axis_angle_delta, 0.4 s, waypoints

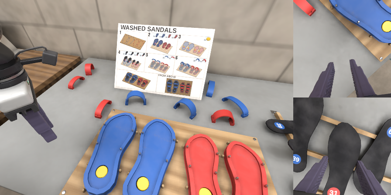R 459 -414 90, 1 -1 -100, -98 -20 -1, 64. L 299 340 114, 0 -1 -100, -60 -80 1, 35. Base. Camera 151 22 436, 72 20 -66, 26 -96 0

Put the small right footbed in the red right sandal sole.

right position: -5.8 10.4 0.6; rotation: -0.01 0.01 1.00 31.1; gripper: 5.4
left position: 0.0 0.0 0.0
base: 0.0 0.0 0.0
